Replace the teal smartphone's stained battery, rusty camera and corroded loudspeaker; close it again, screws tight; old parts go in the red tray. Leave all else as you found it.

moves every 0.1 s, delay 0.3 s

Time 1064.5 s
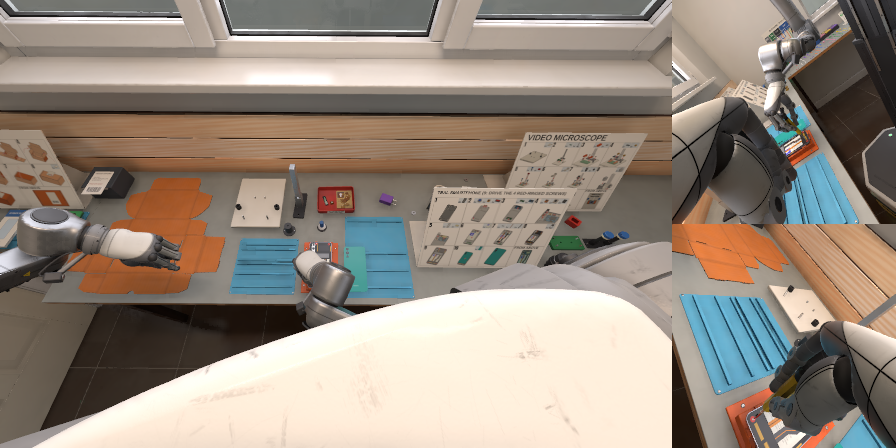C560 R479683308498600500442498582004t517542633i526562635m507563634r489536573e570644243 L398651303530595500405530500000t523452587i519450634m506453580r489456571e350569234 E482560

R501498499500500500500e501501506
R501496499e504501510
R501494500e504501513
R502493500e504500512
R501494499e502500509
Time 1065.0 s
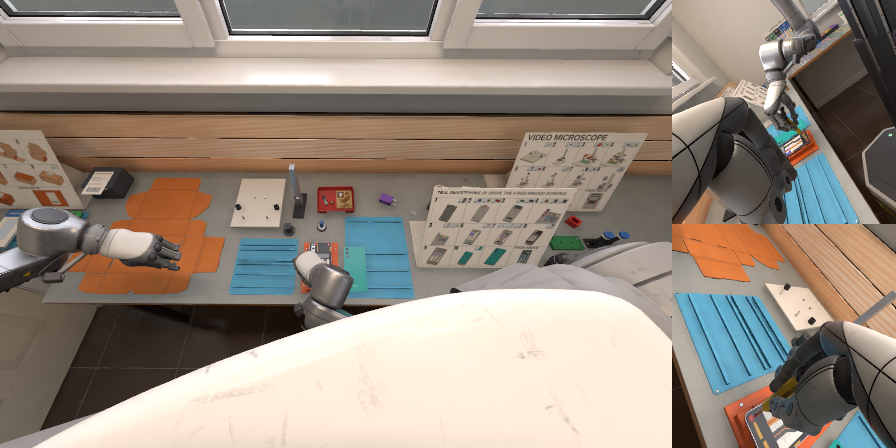C560 R479682307498600501443498582004t517542633i526562635m507562635r489536573e570644243 L398651303530595500405530500000t523452587i519450634m506453580r489456571e350569234 E482560

R501497499
hold
hold
R501498500500499500500e502500507
R502496500500496500500e507500515
R503495500500486500500e519498528
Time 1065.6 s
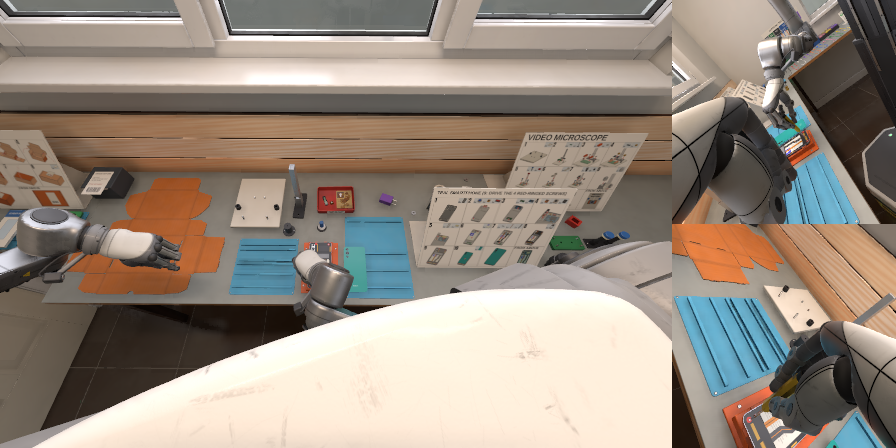C560 R479680307498600501443498582004t517542633i526562635m507562635r489536573e571644246 L398651303530595500405530500000t523452587i519450634m506453580r489456571e349569234 E482560

R505496499499475500500e530495542
R506497500499463501500e541487564
R508498500498454501500
R509498500498449501500
R508499500498448501500
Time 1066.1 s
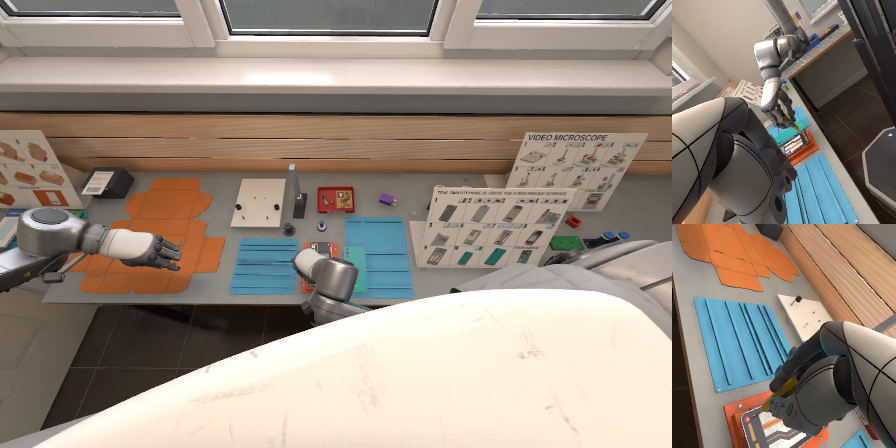C560 R480679307499600500424499565004t517542633i526562635m507562634r489536573e583642263 L398651303530595500405530500000t523452587i519450634m506453580r489456571e350569234 E482560

R508499500497447501500
R508498501497448501500
R509498501497448501500e480440586
R508498500498448500500e466447571
R508498500498448500500e456456557
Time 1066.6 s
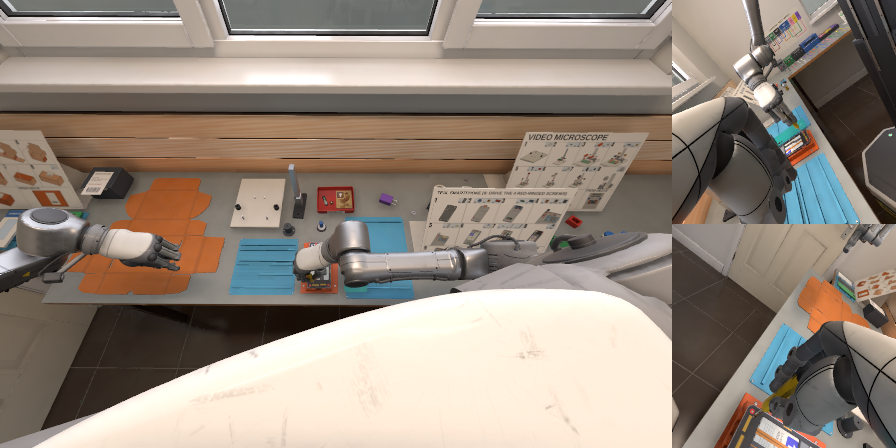C560 R483679306499600498402499479004t517542633i526562635m507562634r489536573e593618312 L398651303530595500405530500000t523452587i519450634m506453580r489456571e349569233 E482560

R507497500498448500500e449467543
R507497499498447499500e446477531
R507498498498447499500e444484522
R507499498499447499500
R507498499500447499500
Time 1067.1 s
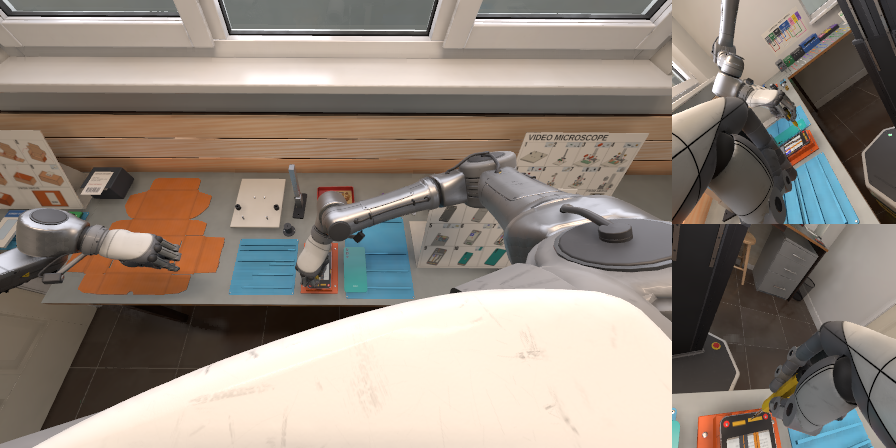C560 R487679307501600498459499409004t517542633i526562635m507562634r489536573e573599338 L398651303530595500405530500000t523452587i519450634m506453580r489456571e349568233 E482560

R507498499500447499500
R508499498500448499500
R508499498500448499500e451487503
R508499499501447499500e451482503
R507499500501448499500e456484500
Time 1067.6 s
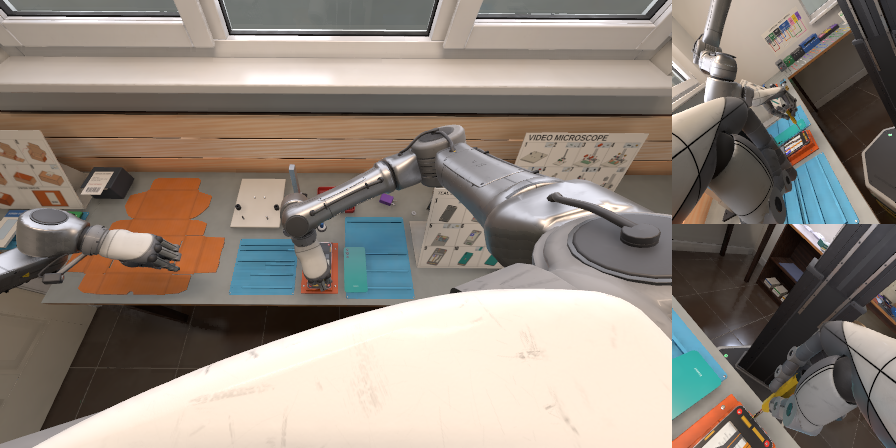C560 R491679307503600500550498414004t517542633i526562635m507562634r489536573e549593343 L398651302530595500405530500000t523452587i519450634m506453580r489456571e350568233 E482560

R507499499501450499500
R507500498501459499500
R505502499501469499500
R503503499500482500500
R502502499500492500500
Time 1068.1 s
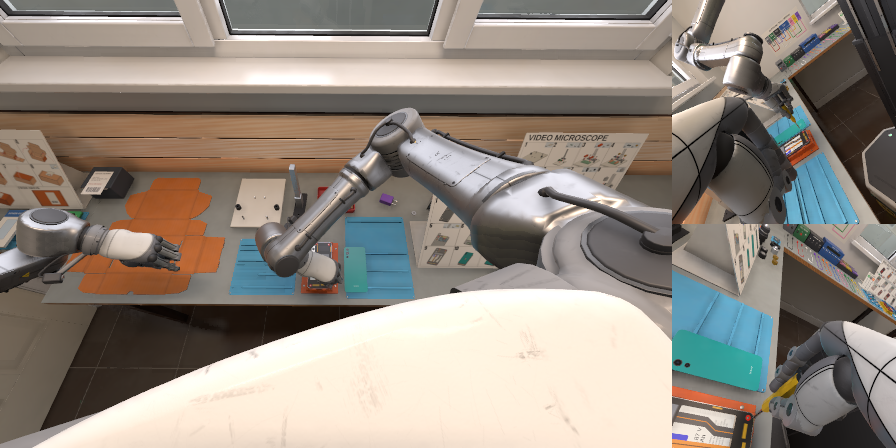C560 R494679307502600502598498479004t517542633i526562635m507562634r489536573e533587343 L399651303530595500405530500000t523452587i519450634m506453580r489456571e350568233 E482560

hold
hold
hold
R499499500500501499500
R498500501499500497500
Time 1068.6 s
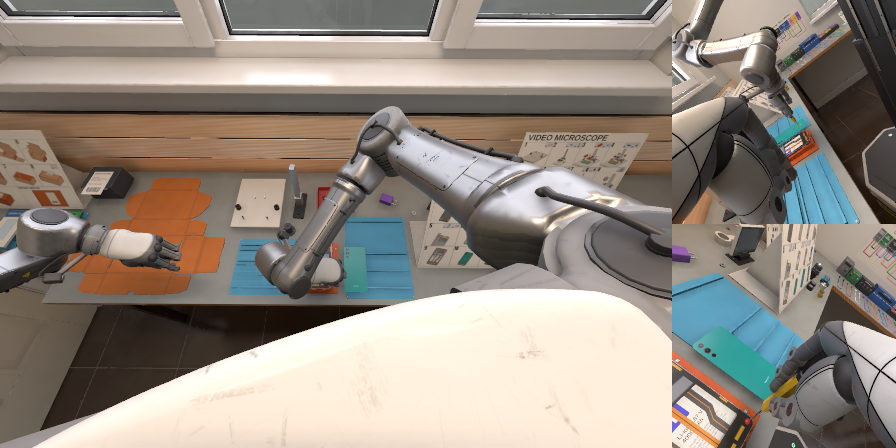C560 R495680307502600503600498509004t517542633i526562635m507562634r489536573e528586342 L399651303530595500405530500000t523452587i519450634m506453580r489456571e350568233 E482560

R498502501
R499504500
R501504499
R502504499
hold
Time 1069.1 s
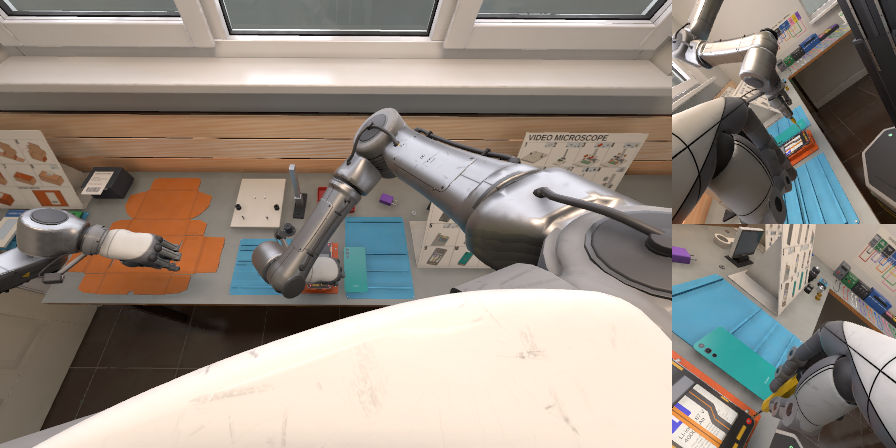C560 R495681307505600502599495509004t517542633i526562635m507562634r489536573e526586342 L399651303530595500405530500000t523452587i519450634m506453580r489456571e350568233 E482560

hold
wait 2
R501501500
R502502499
R502503499
R501503499
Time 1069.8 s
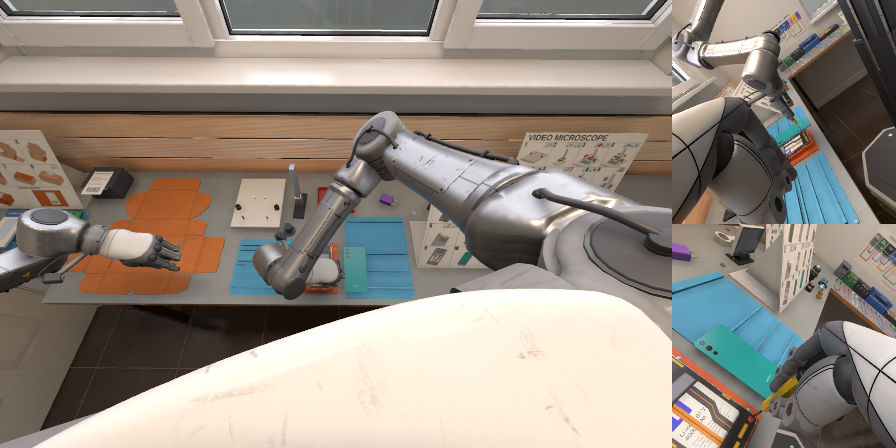C560 R495682307505600503599495509004t517542633i526562635m507562634r489536573e526588341 L399651303530595500405530500000t523452587i519450634m506453580r489456571e350568233 E482560

hold
R501501499
hold
R502501500500506500500
R502501500500516500500
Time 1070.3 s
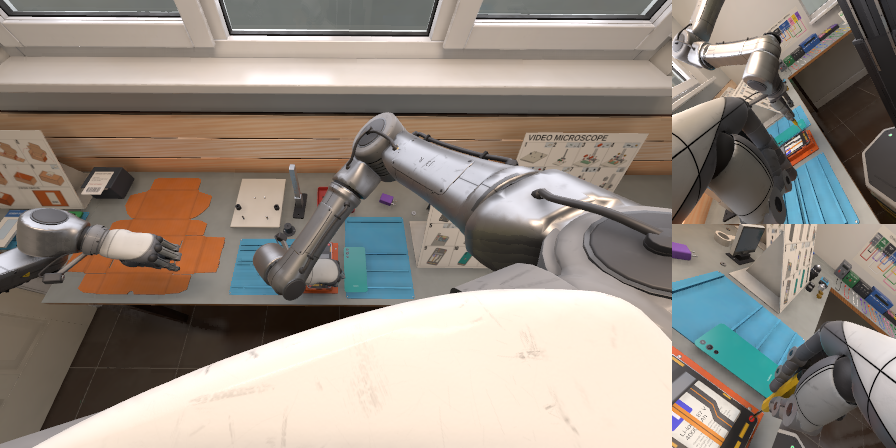C560 R494683307505600503599495509004t517542633i526562635m507562634r489536573e526588341 L399651303530595500405530500000t523452587i519450634m506453580r489456571e350569233 E482560

R501501499500530501500
R501501499500543501500
R502501500500551500500
R502501501499553500500
R502502501499554501500
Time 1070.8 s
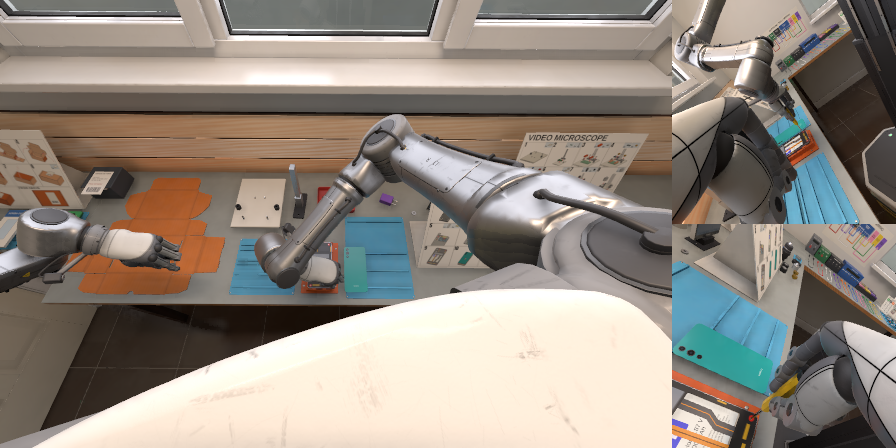C560 R495683307505600501595495470004t517542633i526562635m507562634r489536573e533590342 L399651303530595500405530500000t523452587i519450634m506453580r489456571e350568233 E482560

R502502500500554501500
R502501499500554501500
R502501500500554501500
R502502500500554501500
R502502500500554501500
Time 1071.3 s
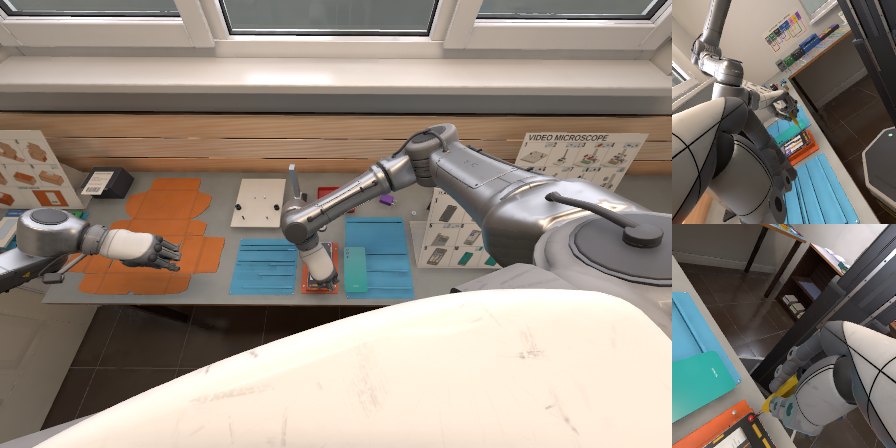C560 R494683307504600497530496405004t517542633i526562635m507562634r489536573e558595342 L399651303530595500405530500000t523452587i519450634m506453580r489456571e350568233 E482560

R503502500501553501500
R503502500501553501500
R503502499501551501500
R502502498501549501500
R502502498501549500500
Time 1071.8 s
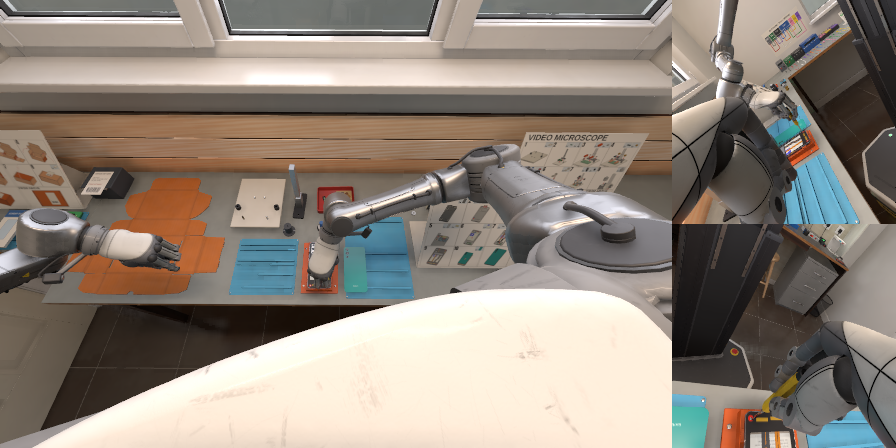C560 R494683307500600496439497421004t517542633i526562635m507562634r489536573e587601332 L398651303530595500405530500000t523452587i519450634m506453580r489456571e349569233 E482560

R502502498501551500500
R501502498502553500500
R502502498502554500500
R502502498502555499500
R502503499502555498500
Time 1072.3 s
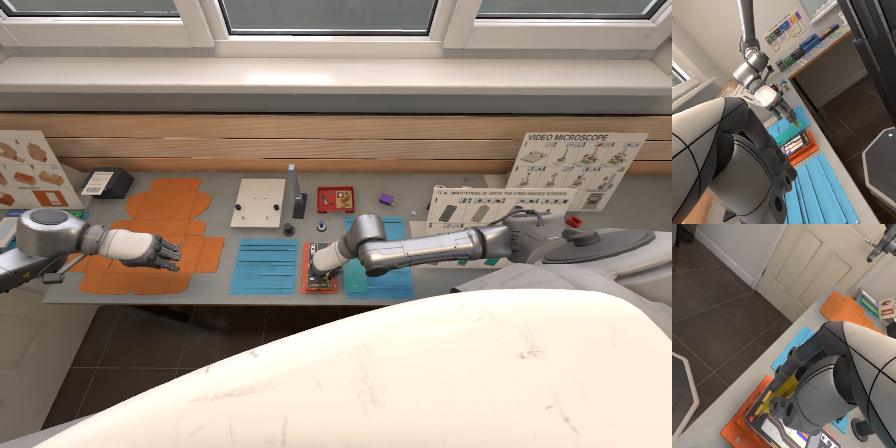C560 R494683307498600497400498498004t517542633i526562635m507562634r489536573e605622297 L398651303530595500405530500000t523452587i519450634m506453580r489456571e349569233 E482560

R502503499501549498500
R502502499501538499500
R502502499501525499500
R502502499501512499500
hold
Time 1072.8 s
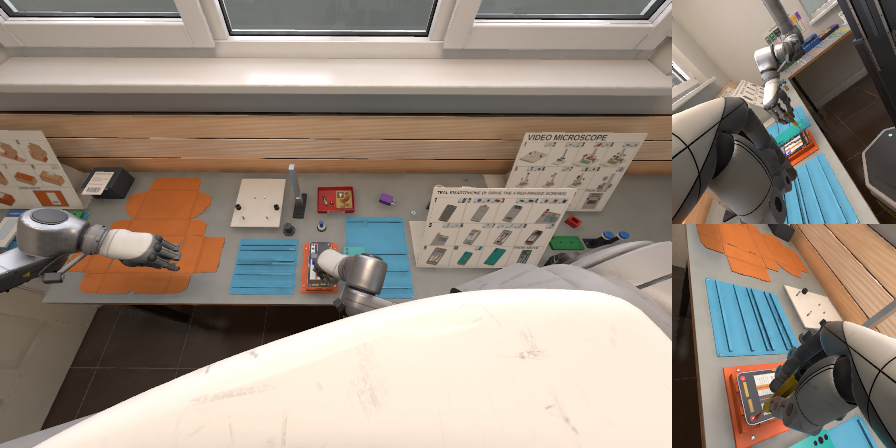C560 R494683308498600499434499575004t517542633i526562635m507562634r489536573e589640248 L398651303530595500405530500000t523452587i519450634m506453580r489456571e350569234 E482560

hold
R502502499
R501498499
R501497499
R501495500
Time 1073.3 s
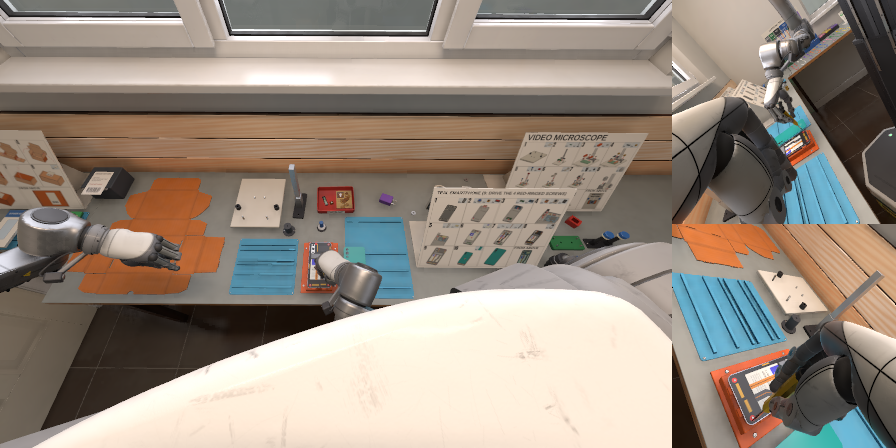C560 R494683308498600500442499582004t517542633i526562635m507562634r489536573e585641242 L398651303530595500405530500000t523452587i519450634m506453580r489456571e349569234 E482560

R502493500
R502493499
hold
hold
hold
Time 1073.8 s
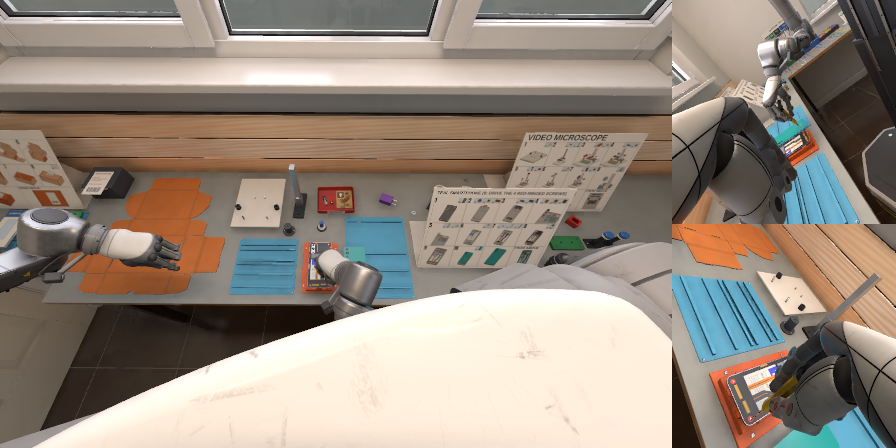C560 R494681307498600500442499582004t517542633i526562635m507562634r489536573e585641242 L398651303530595500405530500000t523452587i519450634m506453580r489456571e349569234 E482560

R501499500
hold
R501499501
hold
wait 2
R502499499501496500500
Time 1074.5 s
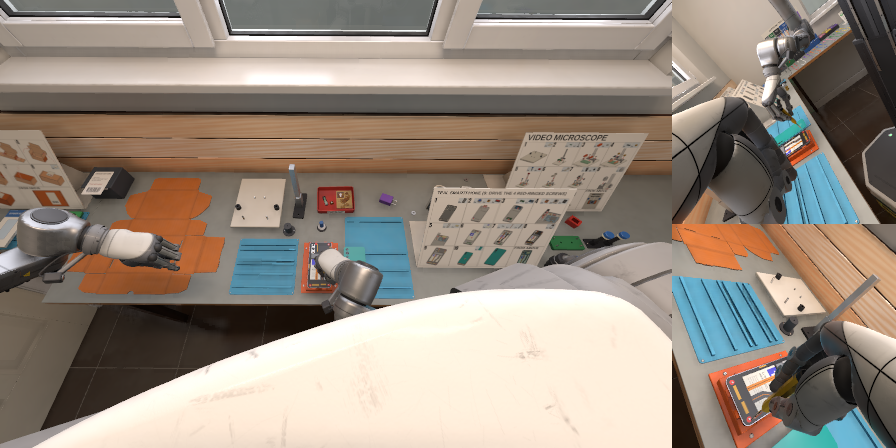C560 R494680308498600500442499582004t517542633i526562635m507562634r489536573e585641243 L398651303530595500405530500000t523452587i519450634m506453580r489456571e349569234 E482560

R502498498501490501500
R503497498500482503500
R504497498500478505500
R504497499500480504500
R503497499500485503500
R502498499500491502500
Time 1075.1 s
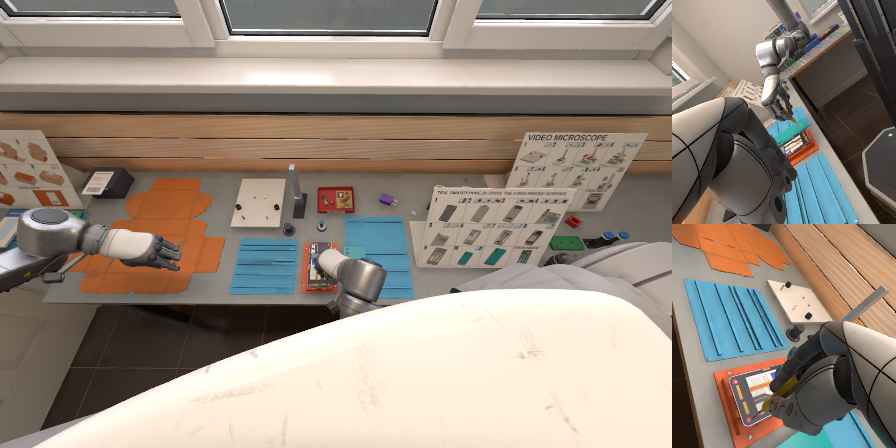C560 R495680307496600500429497570004t517542633i526562635m507562634r489536573e594638252 L398651303530595500405530500000t523452587i519450634m506453580r489456571e350569234 E482560

hold
hold
R501499499
hold
hold
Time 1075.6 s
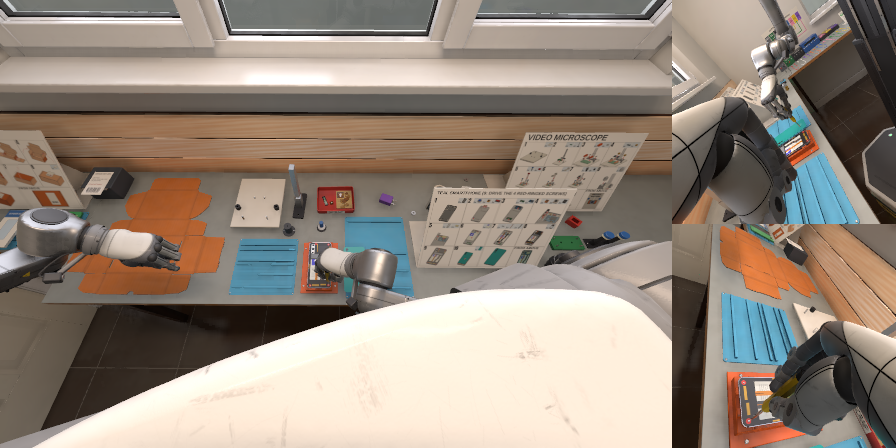C560 R495679307493600499417494555004t517542633i526562635m507562634r489536573e600635259 L398651303530595500405530500000t523452587i519450634m506453580r489456571e349569234 E482560

R501500499
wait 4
Re494503491
hold
hold
hold
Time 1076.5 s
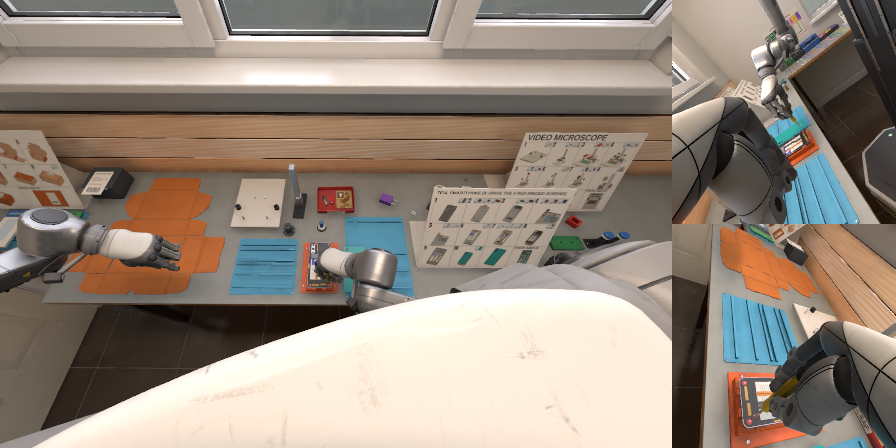C560 R495679307493600499417494556004t517542633i526562635m507562634r489536573e600635259 L398651303530595500405530500000t523452587i519450634m506453580r489456571e349569234 E482560

hold
R501500500500493500500
R501500500500484500500
R501499500500470500500
R500499500499458501500
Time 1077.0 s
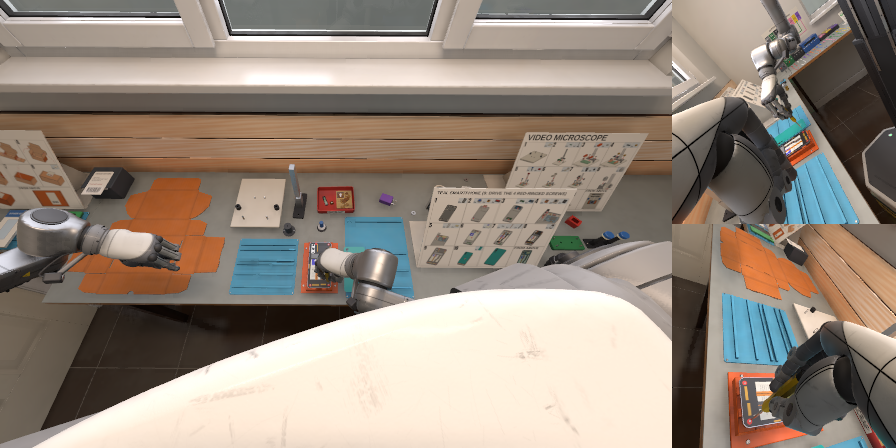C560 R495679307493600499417494555004t517542633i526562635m507562634r489536573e600636258 L398651303530595500405530500000t523452587i519450634m506453580r489456571e349569234 E482560

R501499501499450501500
R502499502499447500500e497443611
R503498502498447500500
R502497501498447500500e462446590
R501497501498446499500
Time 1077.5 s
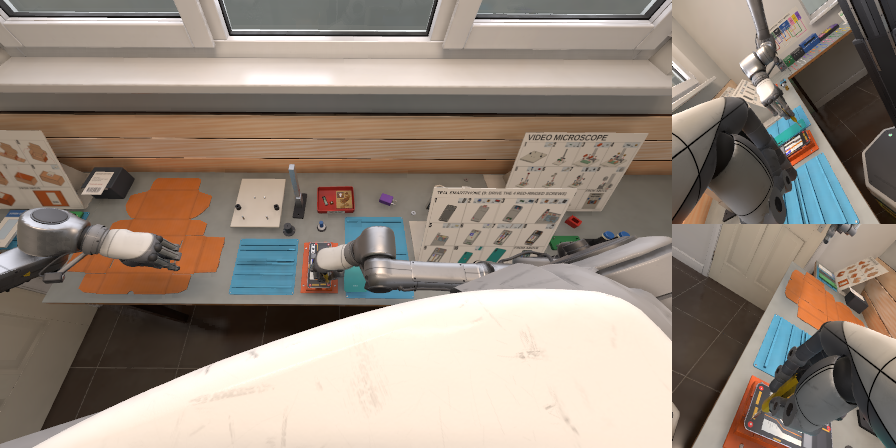C560 R494680306495600496401495491004t517542633i526562635m507562634r489536573e606617303 L398651303530595500405530500000t523452587i519450634m506453580r489456571e349569234 E482560

R500497500498446499500e441470555
R500497500498446499500
R500498498498445499500
R500498499499445499500
R500498499499446499500
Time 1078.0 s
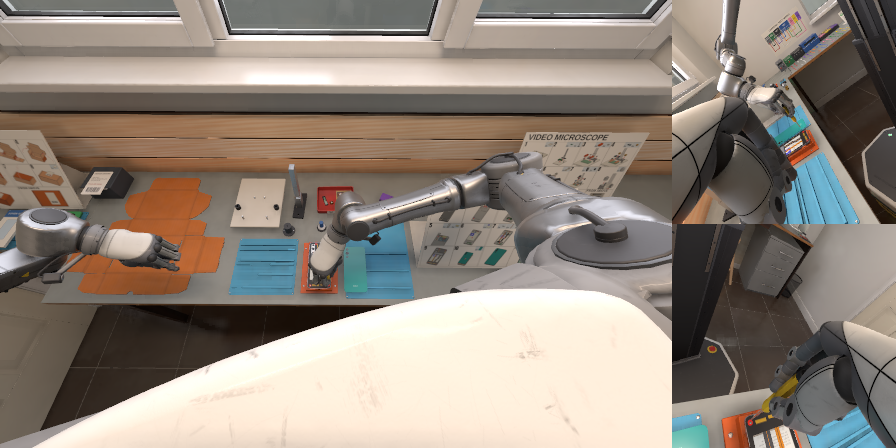C560 R495679307501600494442496419004t517542633i526562635m507562634r489536573e588599333 L398651303530595500405530500000t523452587i519450634m506453580r489456571e349568233 E482560

R501498499500446499500
R501499499500445499500
R501499499500445498500e441491502
R500499499501446498500
R500499499501446499500
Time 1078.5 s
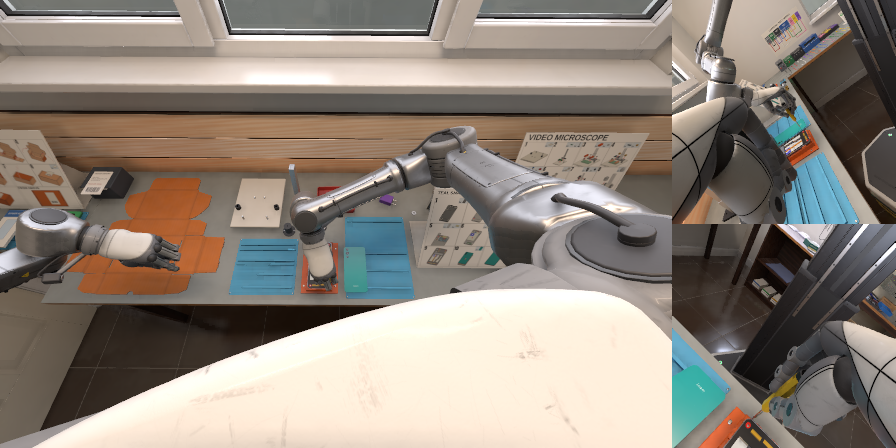C560 R495679306506600497544495410004t517542633i526562635m507562634r489536573e552594343 L398651302530595500405530500000t523452587i519450634m506453580r489456571e350568233 E482560

R501499498501448500500
R502500499501456500500
R502501499501466499500
R502502499500480499500
R501502499500491500500
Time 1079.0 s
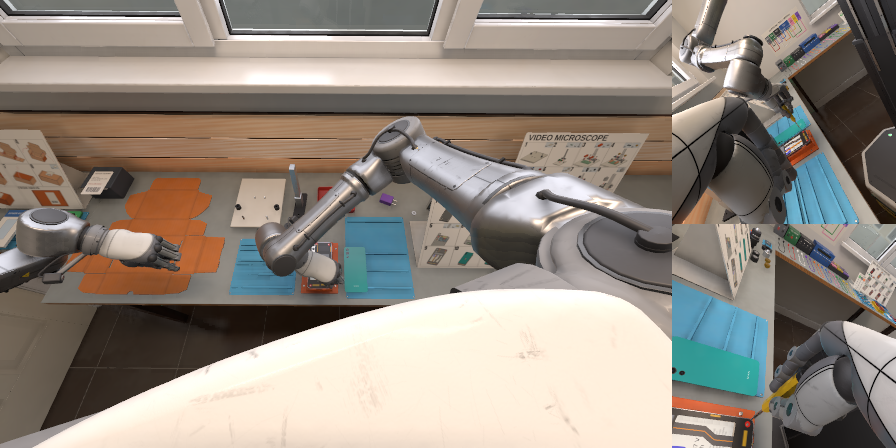C560 R495679307506600503597495475004t517542633i526562635m507562634r489536573e534590342 L399651303530595500405530500000t523452587i519450634m506453580r489456571e350568233 E482560

hold
R501500499501500500500
hold
hold
R500499500498500500500
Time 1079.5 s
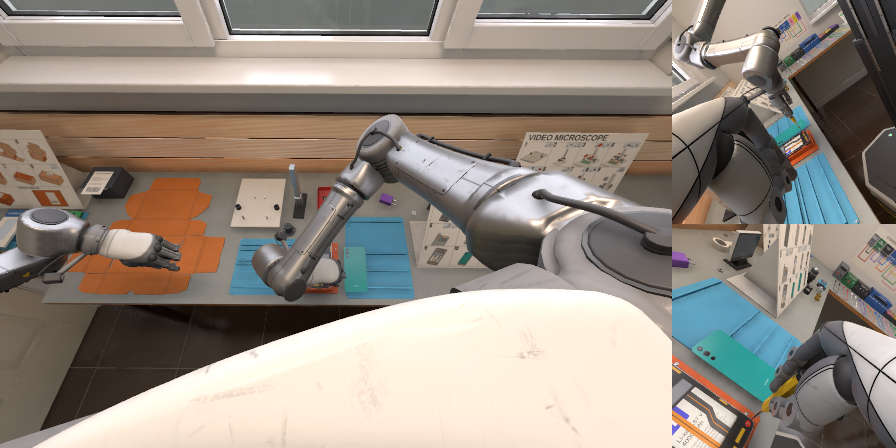C560 R495680307505600505599494509004t517542633i526562635m507562634r489536573e527589341 L399651303530595500405530500000t523452587i519450634m506453580r489456571e350568233 E482560

R499500501496500500500
R499501502
R500503500
R501504499
R502504499
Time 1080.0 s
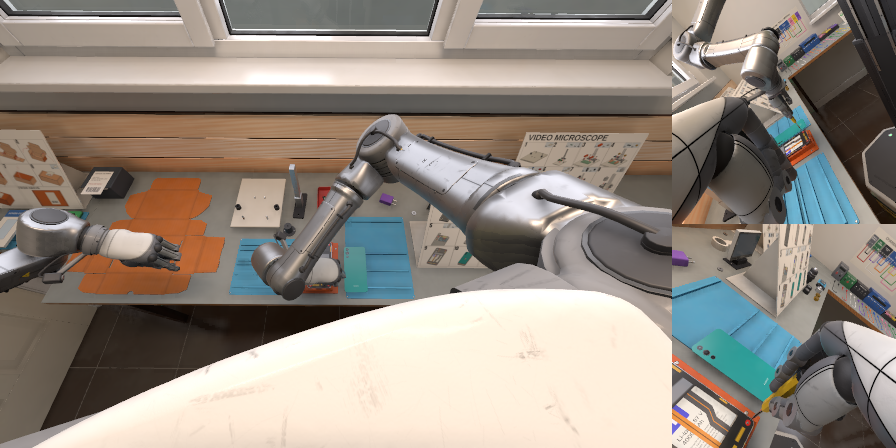C560 R495680307506600503599494509004t517542633i526562635m507562634r489536573e528589341 L399651303530595500405530500000t523452587i519450634m506453580r489456571e350568233 E482560

hold
hold
R501500500
hold
hold
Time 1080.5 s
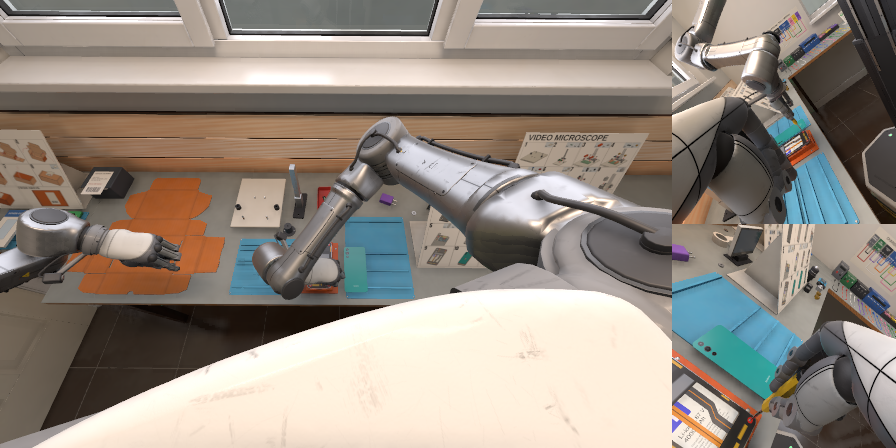C560 R495682307506600502599494509004t517542633i526562635m507562634r489536573e528590341 L399651303530595500405530500000t523452587i519450634m506453580r489456571e350568233 E482560

R501501499
R501502499
hold
hold
hold
